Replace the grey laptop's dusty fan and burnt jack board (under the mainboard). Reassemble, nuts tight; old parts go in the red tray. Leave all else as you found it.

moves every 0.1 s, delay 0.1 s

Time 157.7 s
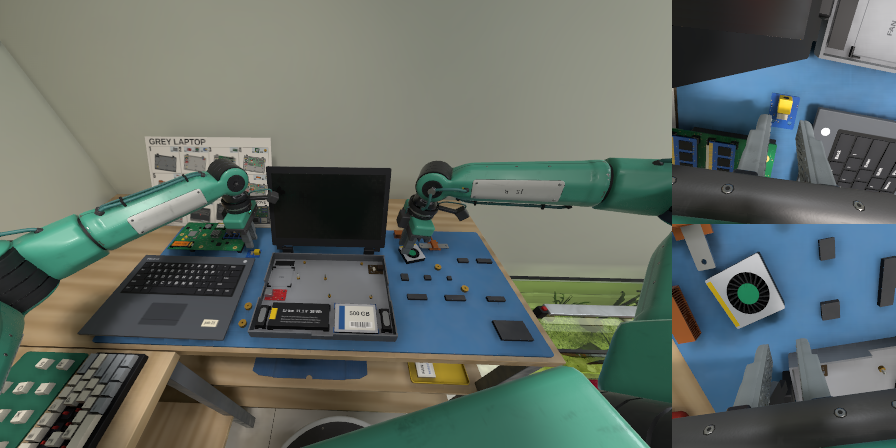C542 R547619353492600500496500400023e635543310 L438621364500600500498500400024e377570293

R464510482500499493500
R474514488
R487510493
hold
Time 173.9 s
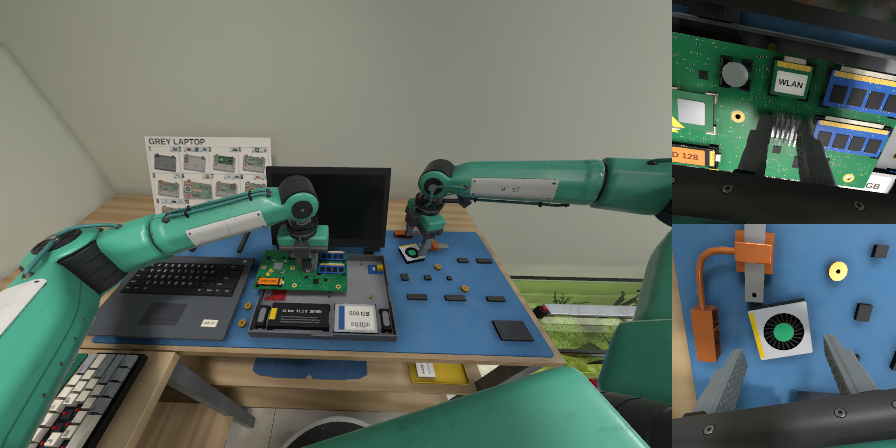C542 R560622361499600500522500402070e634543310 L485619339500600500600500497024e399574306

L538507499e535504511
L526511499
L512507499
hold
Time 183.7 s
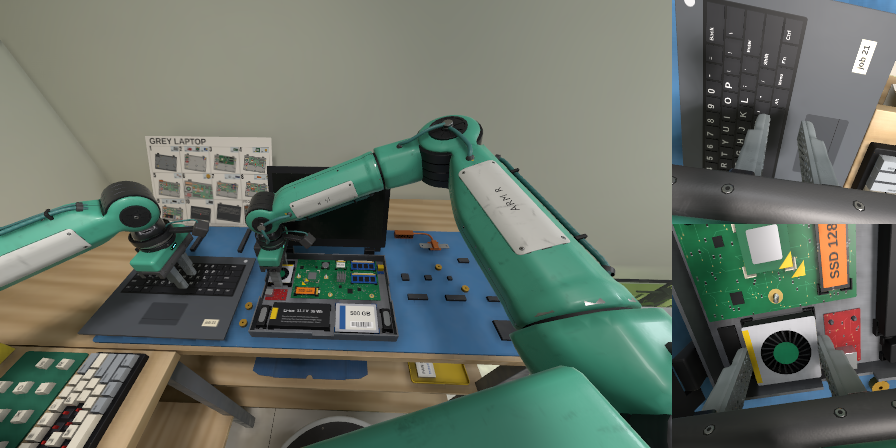C542 R464631341500600500496500400059e551542342 L412614326501600500496500400027e349565258

hold
hold
R501501499500500500510
R501501499500500500509
hold
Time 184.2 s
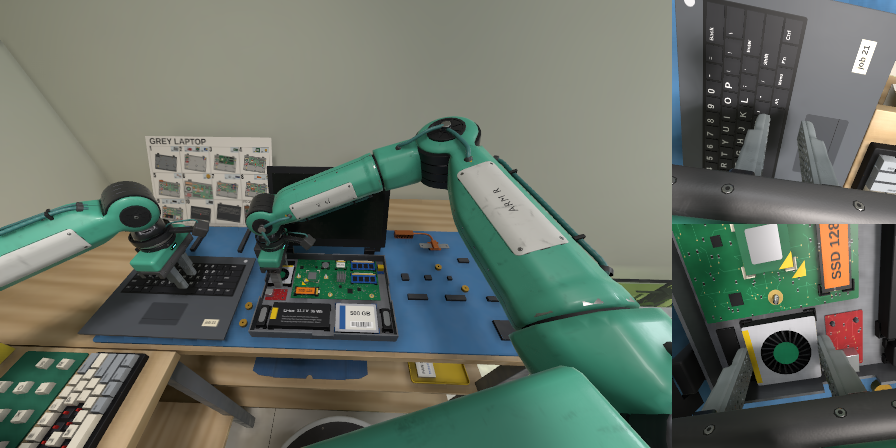C542 R464632341500600500496500400067e551542342 L412614326501600500496500400027e349565258

hold
R501491499
R501478499
R504470499500499501460
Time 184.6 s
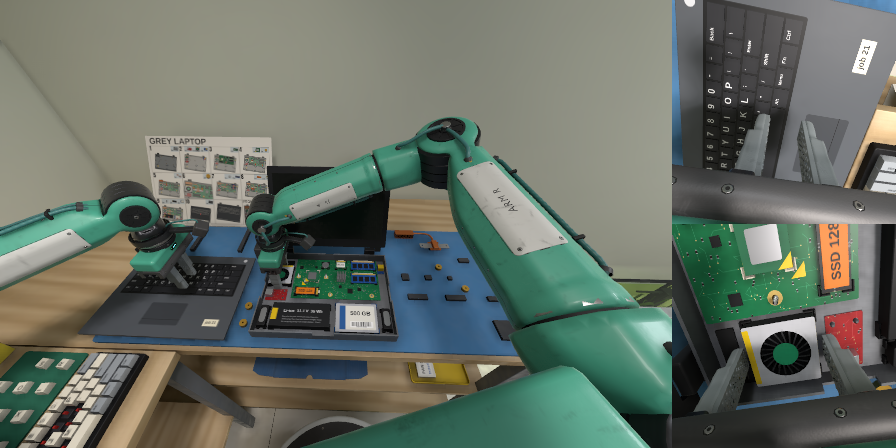C542 R464631341500600500496500400068e551542342 L412614326501600500496500400027e349565258

R510470498500497500500
R520478497500493500500
R532489497500488500500e529491499
R543496495500484500500
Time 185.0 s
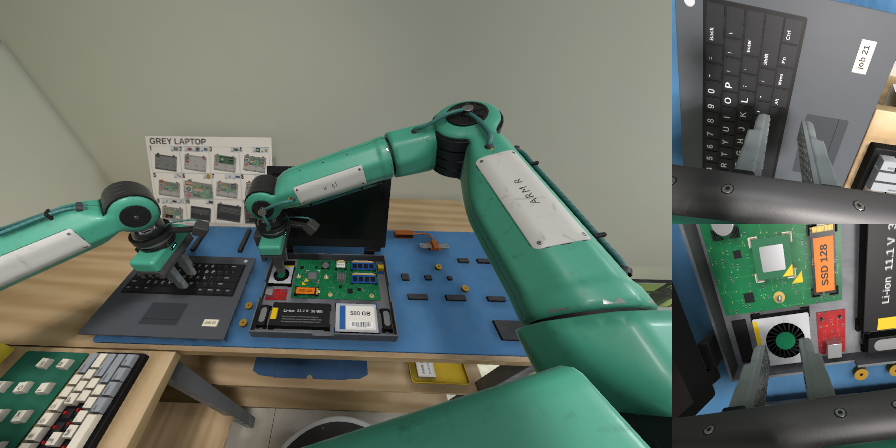C542 R469619341500600500502500400028e557536341 L412614326501600500496500400027e349565258

R550498494500482500500
R553500494500481500500
R554500494500480499500
R554499493500480499500e551499488 L501499499
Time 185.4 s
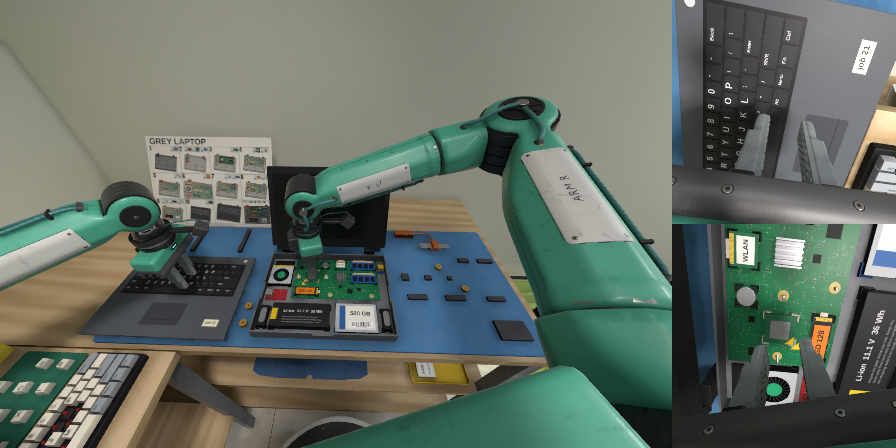C542 R489619339499600500528501404028e577534339 L412614326501600500496500400027e349565258

R554499493500480500500
R554499496500480500500
R555500499500480499500
R554500505500479499500e548507476
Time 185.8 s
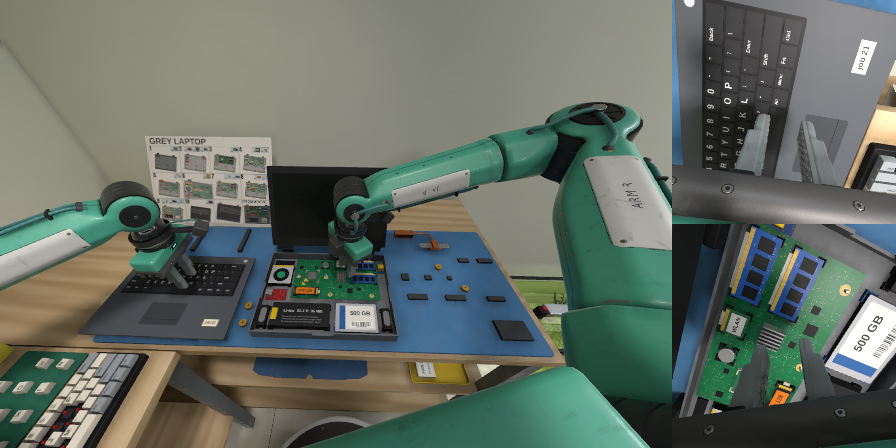C542 R512618336499600501556501417028e601535333 L412614326501600500496500400027e349565258

R552499511499479499500e545507474
R550499518500480499500e541508473
R548500524500480499500e537510474
R546499527500480499500e531509476
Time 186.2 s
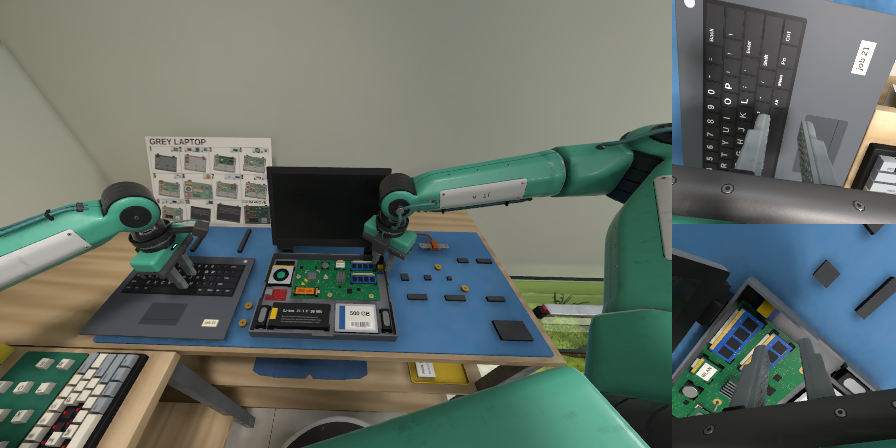C542 R535619341499600500579500438028e622539321 L412614326501600500496500400027e349565258

R545499528500480499500e526508478
R545499528500480499500e522509480
R545499528501480500500e519509481
R545499528501480500500e516508483
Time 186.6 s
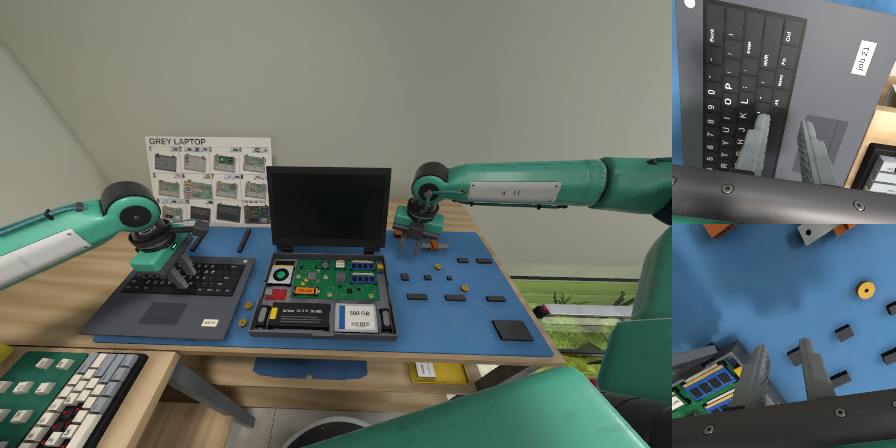C542 R555619353500600500594500465028e635543310 L412614326500600500496500400027e349565258

R545499528500480499500e512507487
R540500525500483499500e508506491
R532503520501490499500e505504494
R521503512501496499500
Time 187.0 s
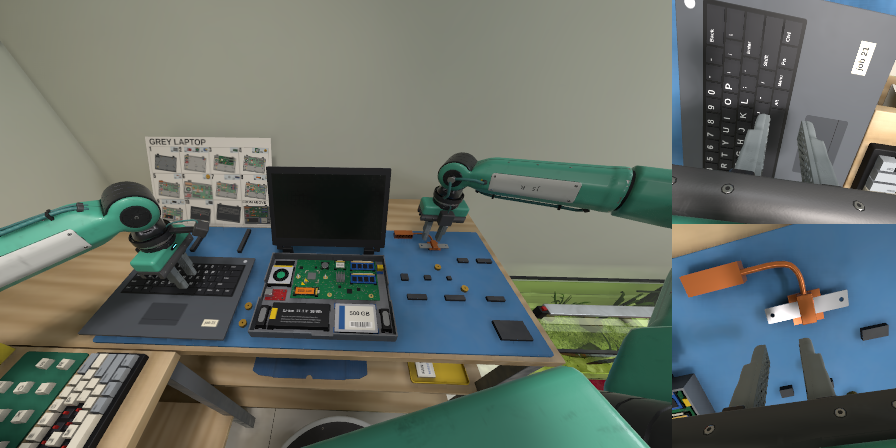C542 R574619365499600499600500493028e641547303 L412614326500600500496500400027e349565258

R508500504
R501499500
hold
R499499499500500500500
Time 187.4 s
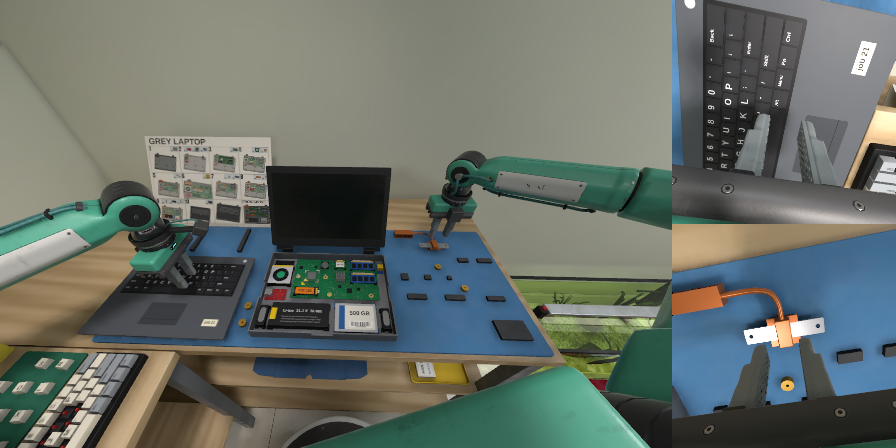C542 R580620369500600500600500497028e642547302 L412614326500600500496500400027e349565258

R500504500
R500514500
R500519500
R500516500
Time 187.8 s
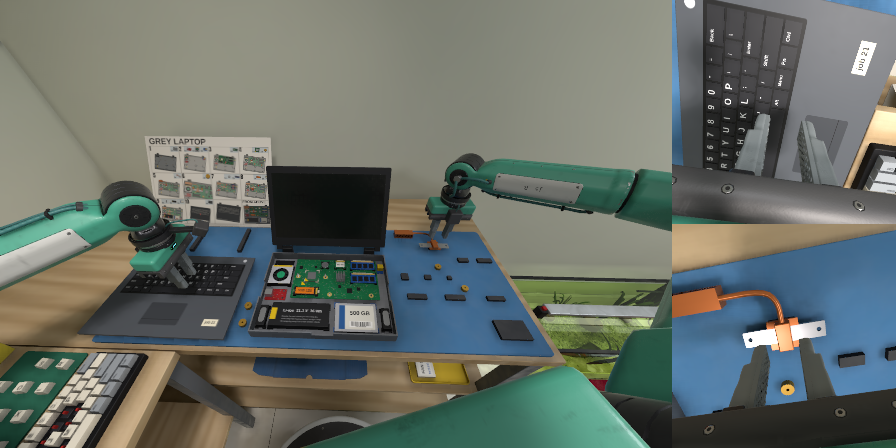C542 R580623369500600500600500497028e642548302 L412614326500600500496500400027e349565258

R500512499
R499510499
R499508499
hold
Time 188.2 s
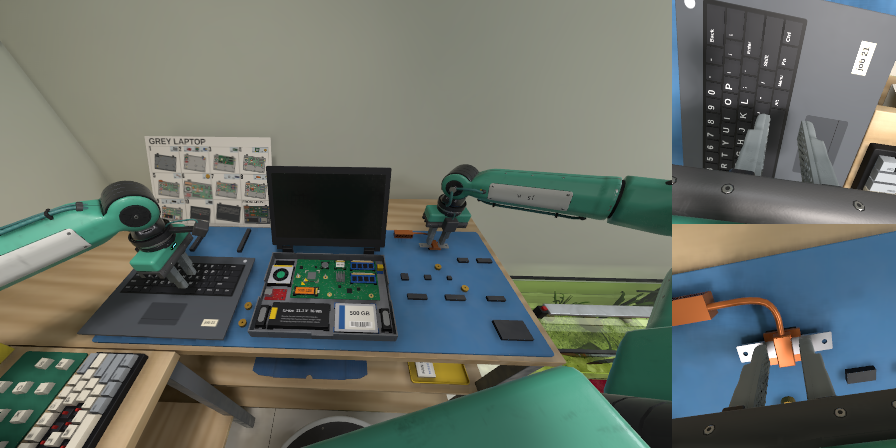C542 R580629369500600500600500497028e641550303 L412614326500600500496500400027e349565258

hold
R500499499500500500472
hold
hold
hold
